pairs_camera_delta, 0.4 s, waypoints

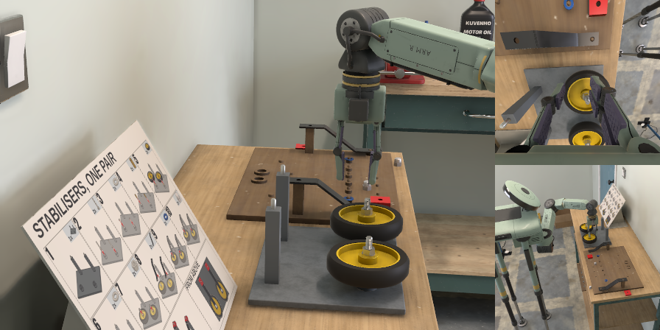R 191 9 1373, -1 95 30, 98 6 -18, 42. Base. Camera 551, 0 -95 -30

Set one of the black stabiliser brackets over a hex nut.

position x=-10 y=-7 z=+37 rotation rx=+0.1 ry=-39.0 rz=-12.4 | base forward=+0 left=+0 turn_left=+0.0
